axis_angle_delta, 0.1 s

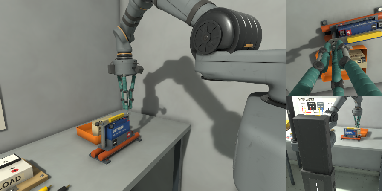R 602 -207 960, -5 1 -100, -49 87 3, 15. Base. Camera 149 357 1167, 54 -82 -21, -84 -55 1

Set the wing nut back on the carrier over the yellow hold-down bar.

position: 0.0 0.0 -1.0; rotation: -0.37 -0.93 -0.06 0.2; gripper: 0.0
base: 0.0 0.0 0.0
